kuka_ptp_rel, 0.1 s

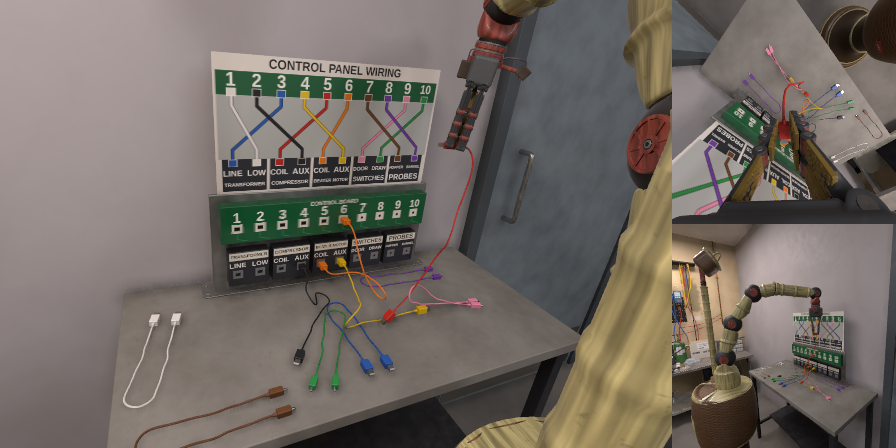R joints 17 18 10 69 8 80 -74, 657 -152 459, 9 11 -99, -83 56 -1, 18. Torso joints 264. Base. Camera -116 371 612, 87 -28 -40, -27 -96 8

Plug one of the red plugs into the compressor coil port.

PTP_REL {A1 1.41, A2 1.26, A3 -1.73, A4 -3.10, A5 0.61, A6 3.37, A7 0.80}
GRIP(0.1)
